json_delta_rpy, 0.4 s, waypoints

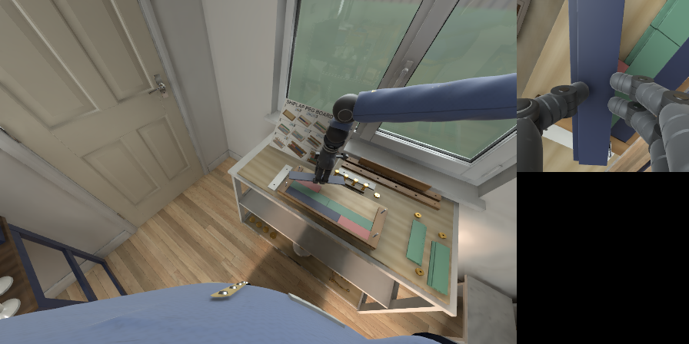R 706 -146 862, 1 1 -100, -100 -9 -1, 22, tips 0 -27 177, 15 17 178, -15 17 178. Base. Camera 133 13 1515, 63 15 -76, 23 -97 0

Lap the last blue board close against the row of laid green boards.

{"arm": {"position": {"x": -57.6, "y": -129.4, "z": -9.0}, "rotation": {"roll": -0.2, "pitch": 0.7, "yaw": -24.6}, "grip": 0.05, "thumb": {"thumb_x": 0.0, "thumb_y": 12.2, "thumb_z": -4.1}, "index": {"index_x": 0.0, "index_y": -7.8, "index_z": -3.4}, "middle": {"middle_x": 0.0, "middle_y": -7.8, "middle_z": -3.4}}}
